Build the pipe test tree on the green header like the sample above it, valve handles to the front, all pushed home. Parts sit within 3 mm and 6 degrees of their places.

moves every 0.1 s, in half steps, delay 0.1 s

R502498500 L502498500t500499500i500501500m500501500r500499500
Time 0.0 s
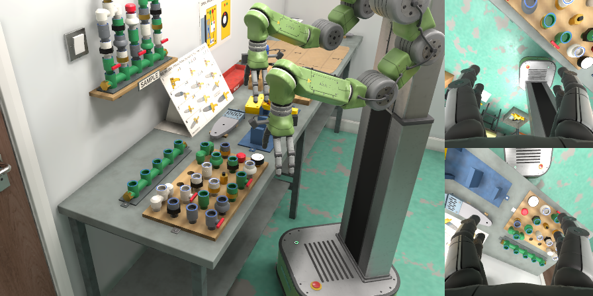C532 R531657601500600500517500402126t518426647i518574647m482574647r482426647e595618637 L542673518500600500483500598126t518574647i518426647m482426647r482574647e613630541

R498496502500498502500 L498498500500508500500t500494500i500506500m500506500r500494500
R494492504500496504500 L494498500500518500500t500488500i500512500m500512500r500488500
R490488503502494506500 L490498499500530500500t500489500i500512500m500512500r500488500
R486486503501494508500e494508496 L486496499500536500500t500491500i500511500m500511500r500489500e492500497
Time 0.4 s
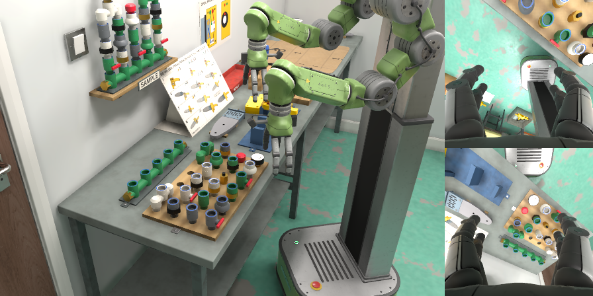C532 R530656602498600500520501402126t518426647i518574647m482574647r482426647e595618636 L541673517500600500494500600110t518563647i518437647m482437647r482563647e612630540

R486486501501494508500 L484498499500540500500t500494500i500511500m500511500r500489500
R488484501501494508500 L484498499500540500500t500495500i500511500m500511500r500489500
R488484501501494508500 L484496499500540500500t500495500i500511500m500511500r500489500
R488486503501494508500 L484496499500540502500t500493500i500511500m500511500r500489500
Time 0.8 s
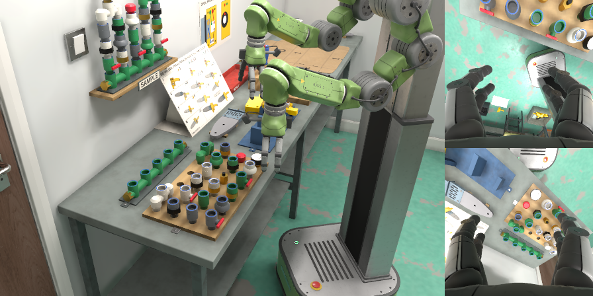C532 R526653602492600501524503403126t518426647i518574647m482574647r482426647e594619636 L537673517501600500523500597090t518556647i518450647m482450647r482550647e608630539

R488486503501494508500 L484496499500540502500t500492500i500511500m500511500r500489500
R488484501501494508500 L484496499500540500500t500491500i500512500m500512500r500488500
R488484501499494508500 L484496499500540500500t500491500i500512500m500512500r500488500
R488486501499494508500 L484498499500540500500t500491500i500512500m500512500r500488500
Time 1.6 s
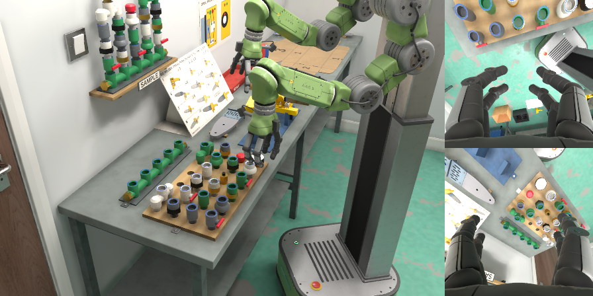C532 R520647602482598501532507405126t518426647i518574647m482574647r482426647e592619635 L530672517500600500573500568043t518533647i518474647m482474647r482526647e601631537

R488482499501494508500e494504496 L502496504500540500500t500494498i500511497m500511497r500489497
R488482499501494508500e490508493 L502498504500540500500t500480493i500530488m500530488r500470488e502492502
R488484499501494508500e492508495 L502498504500540500500t500495499i500505499m500505499r500495499
R486482501501494508500e494500496 L500496504500540500500t500501502i500490503m500490503r500510503
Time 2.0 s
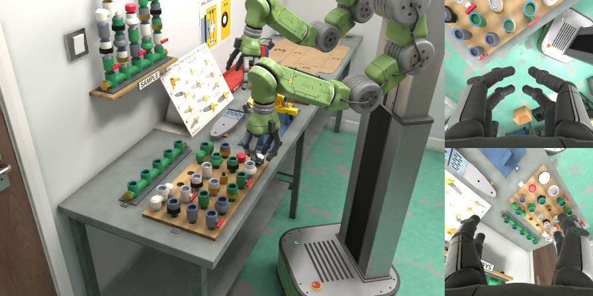C532 R517643602476597501536510407126t518426647i518574647m482574647r482426647e591619634 L530671517500600500589500545006t518516643i518494641m482493641r482507641e601630537

R488484501502494506500e494502498 L502498504500540500500e500496502
R488482499502494506500 L500496504500540500500
R488482499499494508500 L502496506500540500500
R488482499499492508500 L502498504500540500500t500501500
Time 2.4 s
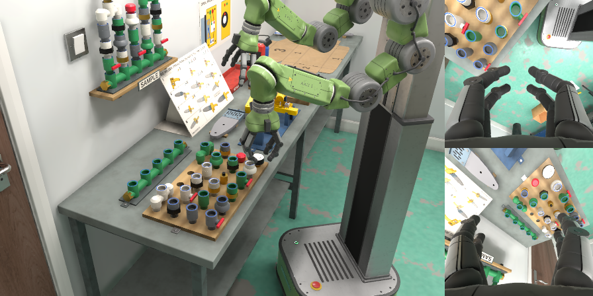C532 R514640602471596501539513409126t518426647i518574647m482574647r482426647e590619633 L530671518500600500599500517031t518523647i518477647m482477647r482523647e601630537

R490482499501492508500 L502496504500540502500e498498500
R488482499501494508500 L500496504500540500500
R488482499501494508500 L500496504500540500500
R488482499501494508500 L502498504500540500500
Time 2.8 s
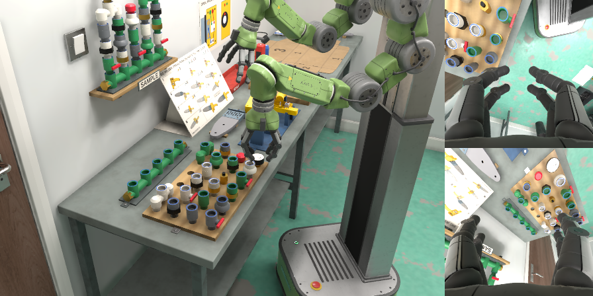C532 R511637601466594500543515411126t518426647i518574647m482574647r482426647e589619633 L529670519500600500599500488032t518524647i518476647m482476647r482524647e601630538

R488480497501494508500 L502496504500542500500
R490482497501494508500 L502496504500542500500
R490482497501494508500 L500498504500540500500
R488480499500494506500 L502498504500540500500
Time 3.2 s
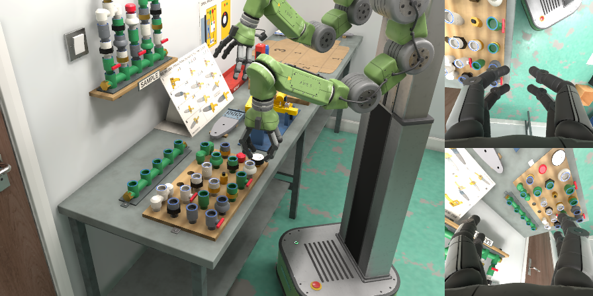C532 R508633601461592500546519413126t518426647i518574647m482574647r482426647e588619632 L529670519500600500592500460032t518524647i518476647m482476647r482524647e600631538

R488480497500494506500 L502496504500540500500
R490480497501494508500 L500496506500540502500
R490480497501494508500 L500498506500540500500
R488480497501494508500 L502498504500540500500
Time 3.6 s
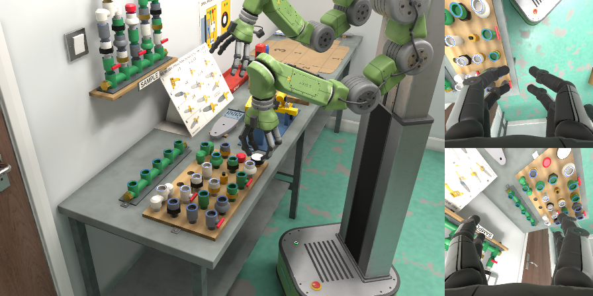C532 R505629600457590498548522415126t518426647i518574647m482574647r482426647e586618631 L529670520500600500576500435032t518524647i518476647m482476647r482524647e600632538

R488480497501494508500 L502496504500540500500
R490480497501494508500 L502496504500540500500
R490478497499494508500 L502496504500540500500
R490478497499494508500 L502498504500540500500
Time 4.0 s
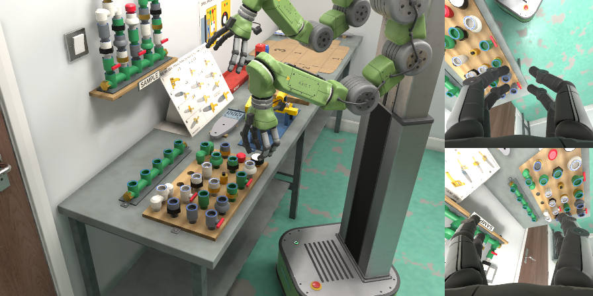C532 R502625599452588497551525418126t518426647i518574647m482574647r482426647e585618631 L529669521500600500554500416032t518524647i518476647m482476647r482524647e600632538

R490480495501494508500 L502498504500540500500
R490480495501494508500 L500496504500540500500
R490480495501494508500 L500496504500540500500
R490478497499494508500 L502496504500540500500
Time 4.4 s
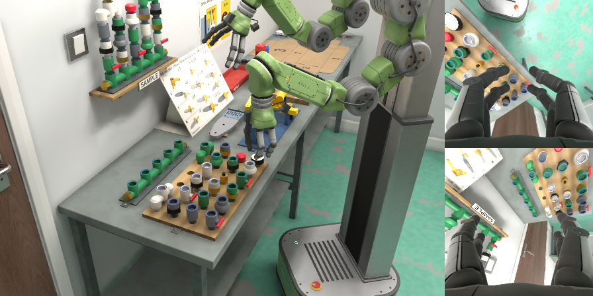C532 R499621598448585496553528420126t518426647i518574647m482574647r482426647e583618630 L529669522500600500528500404032t518524647i518476647m482476647r482524647e599633538

R492478495501492508500 L502498504500540500500
R492478495502492506500 L502498506500542502500
R492478495502494506500 L502496506500540502500
R490478495499494508500e486504493 L502496504500540500500
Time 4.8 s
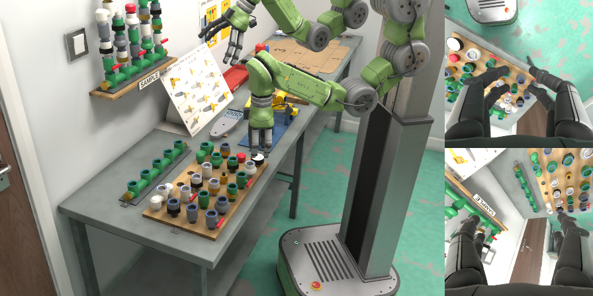C532 R497616597444583494555532423126t518426647i518574647m482574647r482426647e582617629 L529668522499600500499500400032t518524647i518476647m482476647r482524647e599634538

R490478495499494508500e486506493 L502496504500540500500
R492478495501494508500e488502493 L502498504498540500500
R492476495501494508500 L500496504498540500500
R492478495501494508500 L502498504500542500500
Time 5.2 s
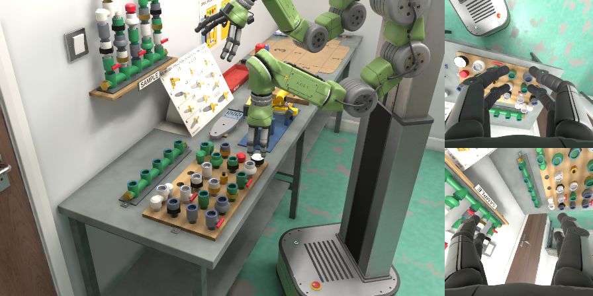C532 R495612596440579492557535426126t518426647i518574647m482574647r482426647e579617627 L528668523500600500470500404032t518524647i518476647m482476647r482524647e599634538

R492476495499494508500 L502496504500540500500
R492476493501494508500 L502496504500540500500
R492478493501494508500 L502496504500540500500
R492478493501494508500 L502498504500540500500
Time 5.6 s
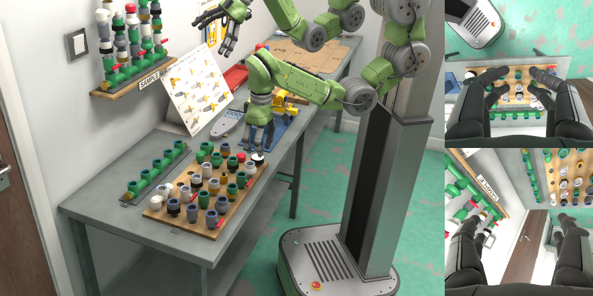C532 R492607594436576490558539429126t518426647i518574647m482574647r482426647e578616626 L528668524500600500444500417032t518524647i518476647m482476647r482524647e599633538

R494476496499494508500 L502498504500540500500
R494476496499494508500 L502498504500540500500
R494476496501494508500 L502496504500540500500
R492476493501494508500 L502496506500540500500
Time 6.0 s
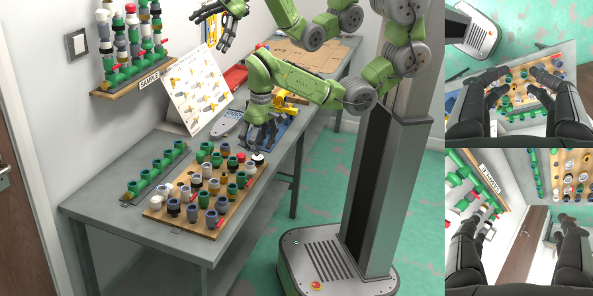C532 R490603593432573487559543431126t518426647i518574647m482574647r482426647e576616626 L528667524500600500423500437032t518524647i518476647m482476647r482524647e599633538

R495476492502492506500 L502496506500540500500
R494478494500492506500 L502498504500542500500
R494476494499494508500 L500496504500542500500
R494476494501494508500 L500496504500540502500
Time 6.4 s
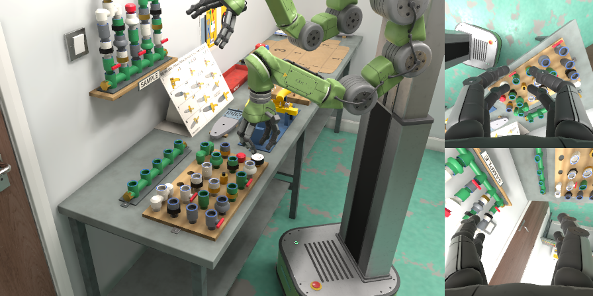C532 R489598591430569484560546434126t518426647i518574647m482574647r482426647e574615625 L528667525500600500407500462032t518524647i518476647m482476647r482524647e599632538

R494476494501494508500 L502496504500534502500
R496476494501494508500 L504498504500528500500
R498480496500496506500 L502498502500518500500
R500490498 L502498500500508500500
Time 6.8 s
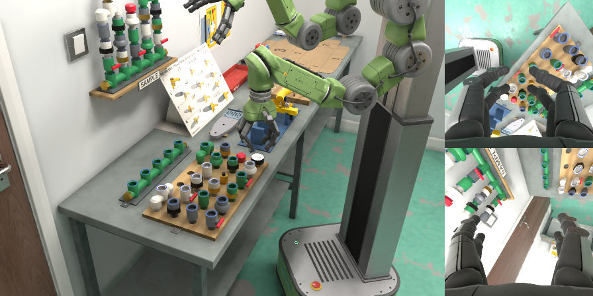C532 R487593589427566482560549437126t518426647i518574647m482574647r482426647e573614624 L528667526500600500402500482032t518524647i518476647m482476647r482524647e599632539

L502498500
hold
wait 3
R504498502 L504498502
hold
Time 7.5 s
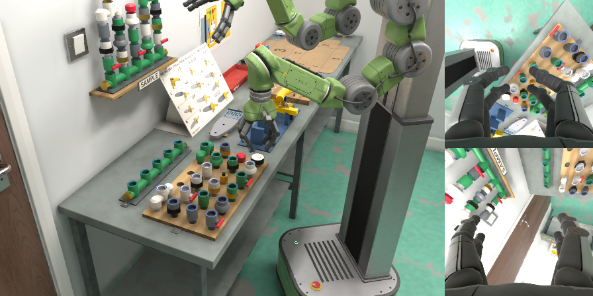C532 R487593589427566482560549437126t518426647i518574647m482574647r482426647e573614624 L528667526500600500402500482032t518524647i518476647m482476647r482524647e599632539

R504498502
hold
R504498500
B500501499
B502505495
B506513487
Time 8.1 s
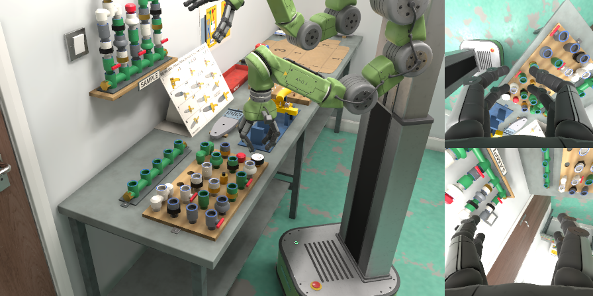C532 R487593590427566482560549437126t518426647i518574647m482574647r482426647e573614623 L528666526500600500402500483032t518524647i518476647m482476647r482524647e599632538

B510522478
B514531469
B518539461
B522546453
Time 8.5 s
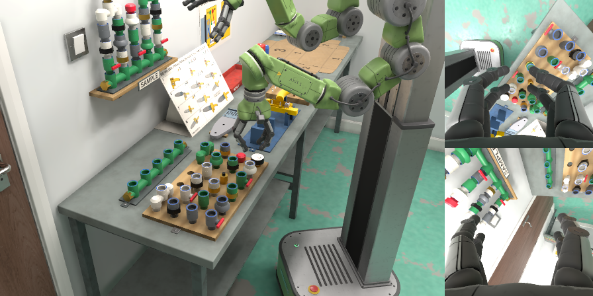C532 R485593590426566487556549433126t518426647i518574647m482574647r482426647e572614615 L521666523500600500401500489032t518524647i518476647m482476647r482524647e591632528

B525552447
B527556442
B528559439
B530561437
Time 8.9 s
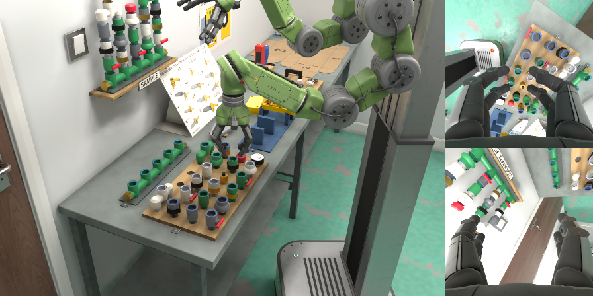C532 R479593588425566498544549425126t518426647i518574647m482574647r482426647e569614600 L504666517500600500400500505032t518524647i518476647m482476647r482524647e573632511

B531562436
B531562436
B529560438
B528558441
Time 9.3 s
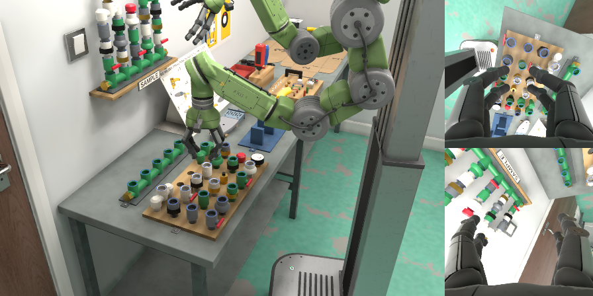C532 R471593588426566512530549418126t518426647i518574647m482574647r482426647e562614584 L483666514500600500403500523032t518524647i518476647m482476647r482524647e550632496

B525553445
B522547451
B519540458
B516533466
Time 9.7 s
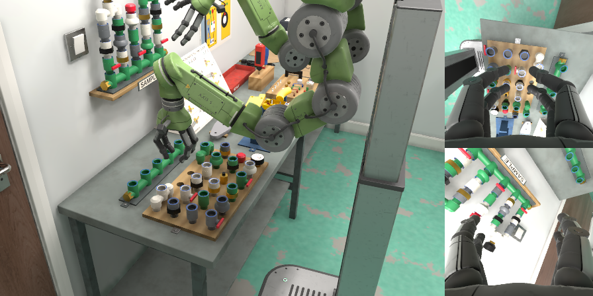C532 R465593589428566524517549415126t518426647i518574647m482574647r482426647e555614572 L466667514500600500407500538032t518524647i518476647m482476647r482524647e531632487

B511525475
B507517484
B503508492
hold
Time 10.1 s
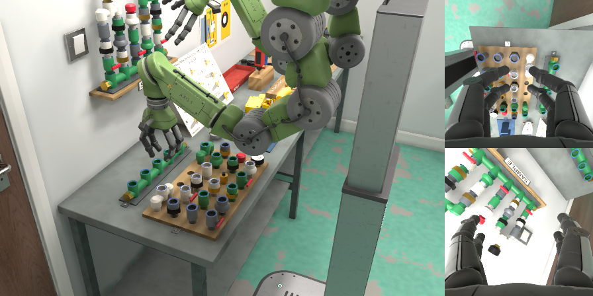C532 R462593590430566528512549414126t518426647i518574647m482574647r482426647e552614568 L458667515500600500410500544032t518524647i518476647m482476647r482524647e523632484

hold
hold
hold
hold
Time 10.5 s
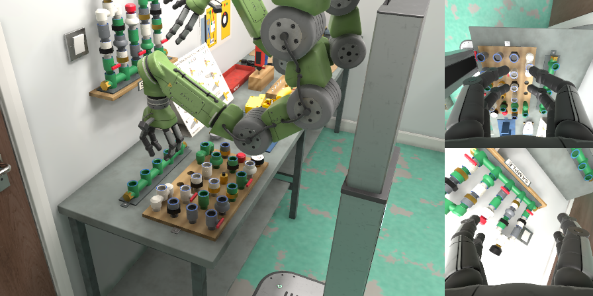C532 R464593591430566528511549414126t518426647i518574647m482574647r482426647e552614568 L459666516500600500410500544032t518524647i518476647m482476647r482524647e523632484

hold
hold
hold
hold
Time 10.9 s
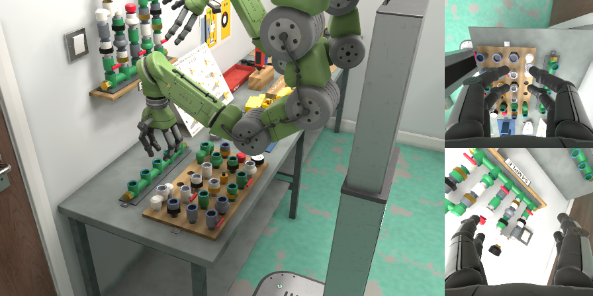C532 R462593591430566528512549414126t518426647i518574647m482574647r482426647e552614568 L458667515500600500410500544032t518524647i518476647m482476647r482524647e523632484

hold
R502502500 L502502500
R502516500e498516500 L502516500e498516502
R502534498e500534500 L500534498e498534500
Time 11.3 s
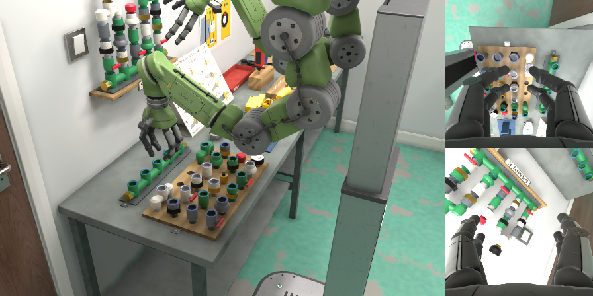C532 R463593591430566528511549414126t518426647i518574647m482574647r482426647e552615568 L458667515500600500410500544032t518524647i518476647m482476647r482524647e523633484

R502548498e500546500 L502546498e500546500
R502548500e500548500 L502548500e498548500
R502542500e498544500 L502542500e498544502
R504530500e496532502 L502530500e498534502
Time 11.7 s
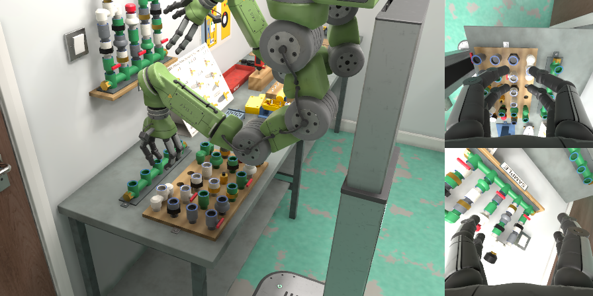C532 R463603591430566528512549414126t518426647i518574647m482574647r482426647e553625568 L458677515500600500410500544032t518524647i518476647m482476647r482524647e523643484

hold
hold
hold
hold
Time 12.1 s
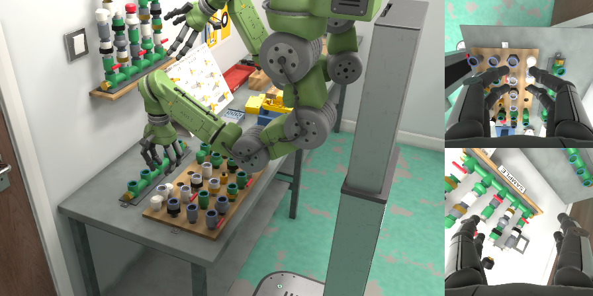C532 R463606591430566528512549414126t518426647i518574647m482574647r482426647e552626568 L458679515500600500410500544032t518524647i518476647m482476647r482524647e523645484

hold
R506530500501492492500t500504500i500496500m500496500r500504500
R512560503503486482500t500509500i500491500m500491500r500509500
R519582507504482476500t500512500i500489500m500489500r500512500
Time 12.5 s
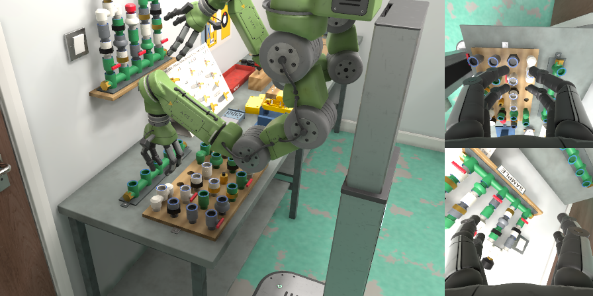C532 R463610591432568526516549414126t518429647i518571647m482571647r482429647e554628568 L458679515500600500410500544032t518524647i518476647m482476647r482524647e523645484

R523586508504480474500t500510500i500489500m500489500r500511500
R527588508504478472500t500507500i500489500m500489500r500511500
R529588508502478472500t500505500i500489500m500489500r500511500
R533586511502478472500t500505500i500489500m500489500r500511500
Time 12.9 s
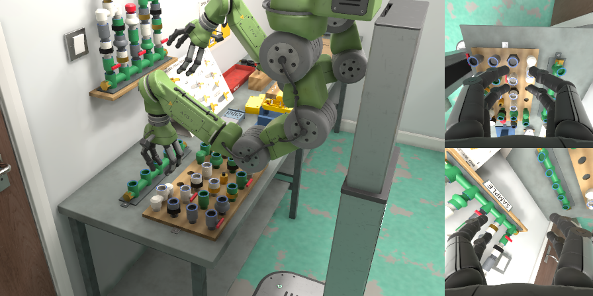C532 R468628592442579519538546420099t518441647i518557647m482557647r482443647e560632569 L458679515500600500410500544032t518524647i518476647m482476647r482524647e523645484

R535584513502478472500t500506500i500489500m500489500r500511500
R539582513500478472500t500507500i500489500m500489500r500511500
R541580513500478472500t500508500i500489500m500489500r500511500
R545578515500478472500t500509500i500489500m500489500r500511500
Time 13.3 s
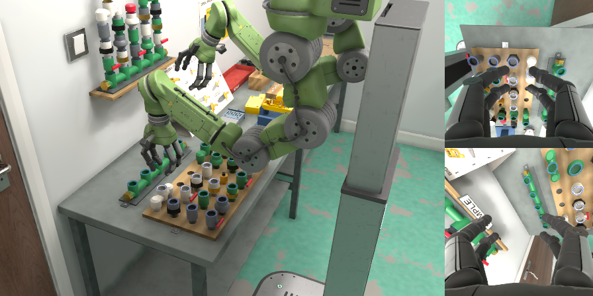C532 R476646595457589511558537428079t518449647i518544647m482544647r482457647e565634570 L458679515500600500410500544032t518524647i518476647m482476647r482524647e523645484

R547576518500478472500t500509500i500488500m500488500r500512500
R549574520500478472500t500509500i500488500m500488500r500512500
R551570520500478472500t500509500i500488500m500488500r500511500
R555568520498478472500t500512500i500494500m500494500r500506500
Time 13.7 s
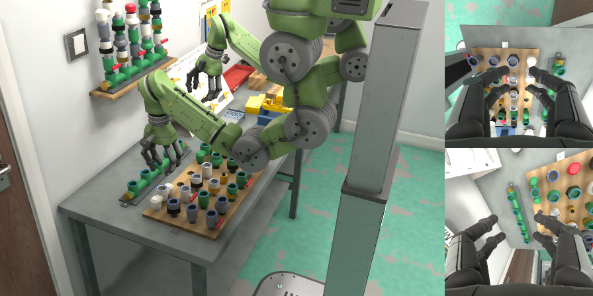C532 R486662598474596506575524439054t518460647i518530647m482530647r482470647e568634570 L458679515500600500410500544032t518524647i518476647m482476647r482524647e523645484

R554564522498478472500t500512499i500496499m500496499r500504499
R552558522498480474500t500502499i500497499m500497499r500503499
R547550520498482476500t500511497i500481494m500481494r500519494
R537536515497488482500t500502500i500499500m500499500r500501500
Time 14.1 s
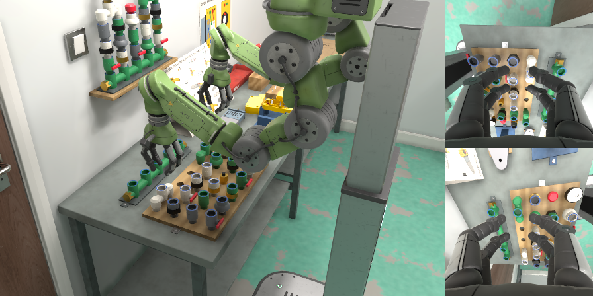C532 R497675603492600501587507451037t518470646i518524646m482524646r482476646e569633571 L458679515500600500410500544032t518524647i518476647m482476647r482524647e523645484

R525522510499492488500t500504501
R514510505
R506504500500498498500
Rt500501500
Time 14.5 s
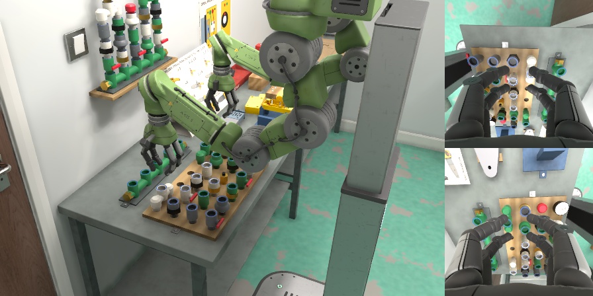C532 R501680605500600500589500455031t518475647i518523646m482523646r482477646e569633571 L458679515500600500410500544032t518524647i518476647m482476647r482524647e523645484

Ri500501500m500501500
R502498500
hold
R502500498 L504500498
R497504486 L512506495
R490508473 L525514490
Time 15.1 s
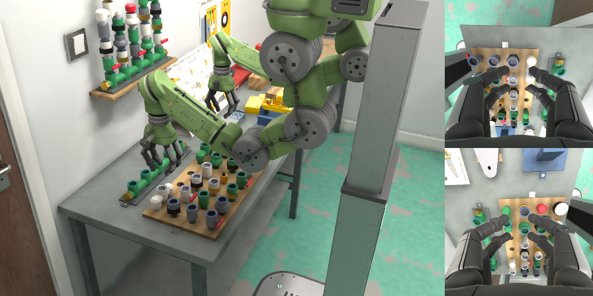C532 R501680604500600500590500455032t518476647i518524646m482524646r482477646e569633571 L459679515500600500410500544032t518524647i518476647m482476647r482524647e524645483

R482514452 L542528481e542512479
R475518434 L558540474e560510470
R470526416e493512485 L573550469e577512462
R465530405 L581556466
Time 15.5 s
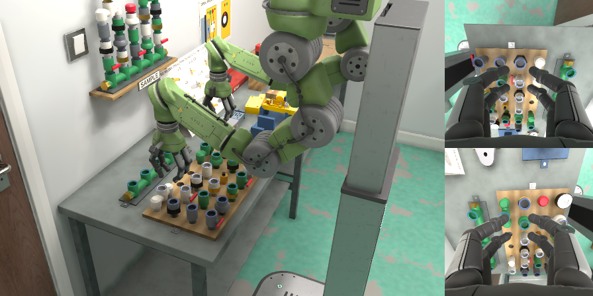C532 R497683594500600500590500456032t518476647i518524646m482524646r482477646e568635569 L468686511500600500410500544032t518524647i518476647m482476647r482524647e536648478

R461532401 L583558464
R459532401 L581558464
R460534399 L577556468
R460534399 L568552471
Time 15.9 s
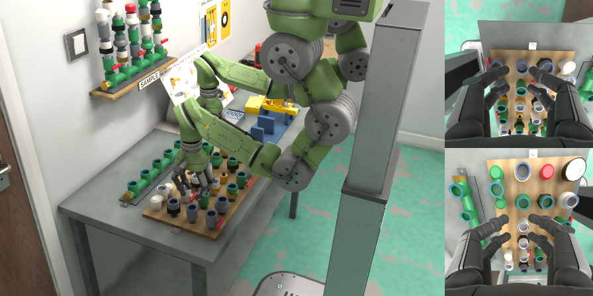C532 R489690573501600500590500456032t518476647i518524646m482524646r482477646e563639566 L484698504500600500410500544032t518524647i518476647m482476647r482524647e554651469

R462532399 L548540480
R462532399 L529528488
R459532401 L514516495
R459532403 L508508499
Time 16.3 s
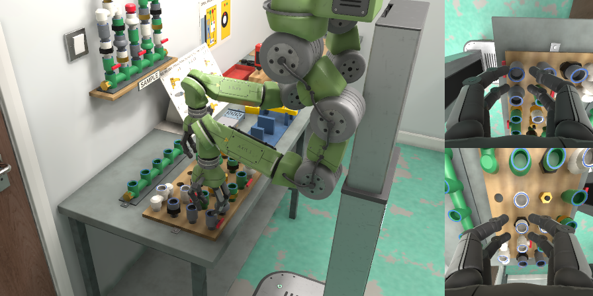C532 R480697553501600500590500456032t518476647i518524646m482524646r482477646e555641561 L493706500500600500410500544032t518524647i518476647m482476647r482524647e561651464

R463530411 L502502500
R470528422
R478524442
R489518465500498502500
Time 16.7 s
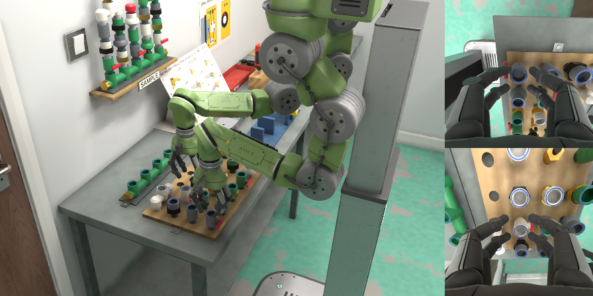C532 R473704535501600500590499456032t518476647i518524646m482524646r482477646e546641554 L493706500500600500410500544032t518524647i518476647m482476647r482524647e561651464

R495512486
R500506496
R502502500
L502500500
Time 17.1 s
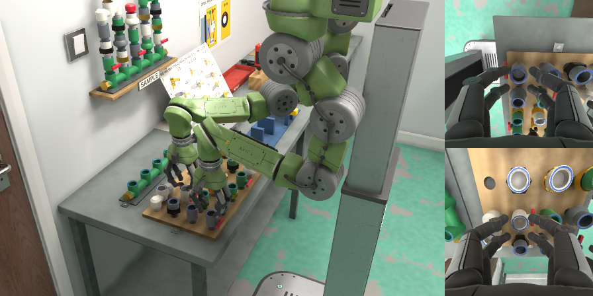C532 R471706532500600501590500456032t518476647i518524646m482524646r482477646e545641553 L493706500500600500410500544032t518524647i518476647m482476647r482524647e561651464

hold
hold
R504518500500516500500t500503500i500498500m500498500r500502500 L504518500500484500500t500497500i500503500m500503500r500497500
R506534500500532500500t500505500i500496500m500496500r500504500 L504534502500470500500t500495500i500505500m500505500r500495500
R506536500500532500500t500505500i500496500m500496500r500504500 L504536502500468500500t500495500i500505500m500505500r500495500
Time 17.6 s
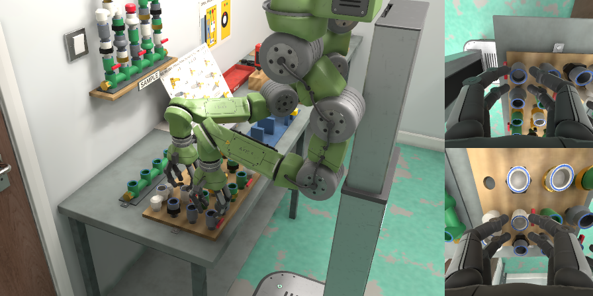C532 R472709532500600500587500450029t518477647i518523646m482523646r482477646e545643553 L493709500500600500407500537029t518523647i518477647m482477647r482523647e561652464

R502522500500522502500t500505500i500496500m500496500r500504500 L502524500500478502500t500495500i500505500m500505500r500495500
R502512500498512502500t500505500i500496500m500496500r500504500 L502512500500488502500t500495500i500505500m500505500r500495500
Rt500505500i500496500m500496500r500504500 Lt500495500i500505500m500505500r500495500
R502498502500500500500t500505500i500496500m500496500r500504500 Lt500495500i500505500m500505500r500495500
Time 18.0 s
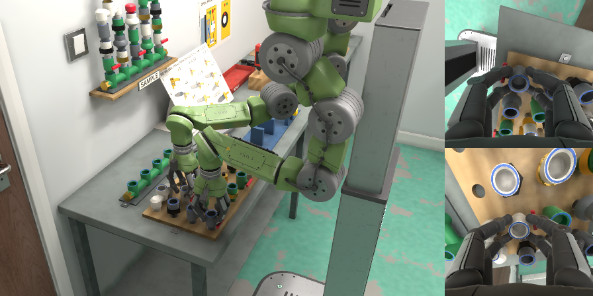C532 R472713532500600500579500438018t518484647i518518646m482518646r482482646e546644554 L493713500500600500403500524017t518516647i518483647m482483647r482517647e561652464

Rt500505500i500496500m500501500r500504500 Lt500494500i500505500m500500499r500498500
R502498500t500506500i500498500m500501500r500505500 Lt500494499i500500499m500500499r500500499
Rt500507499i500501500r500500501 Lt500496498i500506498m500507498r500494498
Rt500503499i500498500m500499500r500501500 Lt500493496i500512495m500514496r500488496
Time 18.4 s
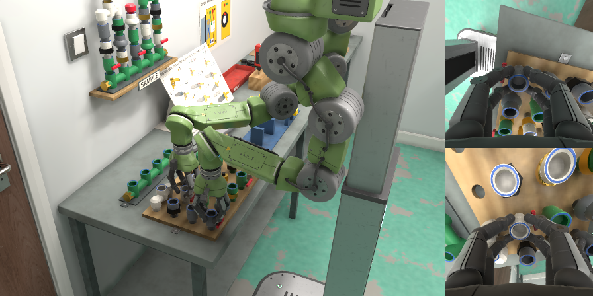C532 R472713532500600500579500438013t519488648i518517647m482519647r482486647e545644554 L493713500500600500403500524013t519513647i518484647m482482647r482515647e561652464

Rt500505497i500491497m500492497r500506497 Lr500488496
Rt500508496i500486495m500486495r500512495
R502498500t500511495i500483493m500483494r500515493 L502496500i500511496m500512496
R502484500t500509496i500487495m500488496r500512495 L502484500
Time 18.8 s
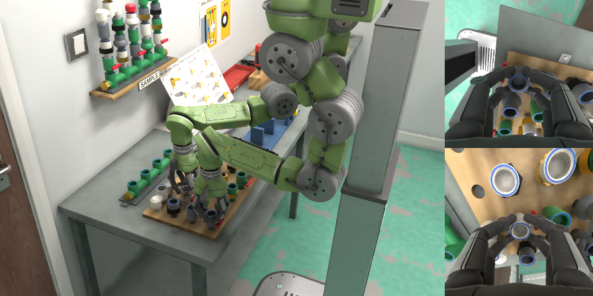C532 R472713532500600500579500438009t519490646i518515646m482517646r482487646e545644554 L493713500500600500403500524010t519512646i518486646m482485647r482514646e561652464

R502468502t499507497i500491496m500492497r500510496 L502470500t499493497m500512495
R502446506 L504446500r500488495
R501432516 L500426504t499492497i500512495m500513495r500487495
R495430544t499507497i500489496m500489497r500511496 L486418525t500491496i500513494m500514494r500486494
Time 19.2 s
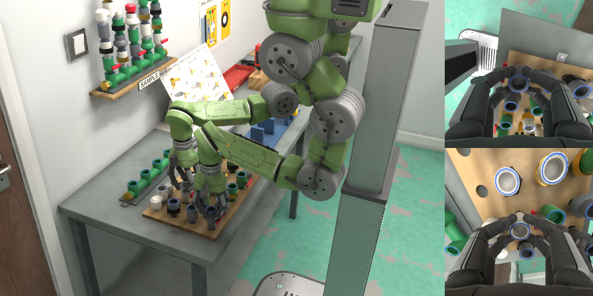C532 R472705533500600500579500439008t519490646i518515646m482517646r482488646e546642554 L493705500499600500403499524009t519512646i518487646m482486646r482514646e561650464

R490444575t499508496i500487495m500488496r500512495 L470422548i500514494m500515494r500485494
R484464599t499509496i500486495m500486495r500514494 L454448575
R484484609 L443478590
R484494611 L436496597
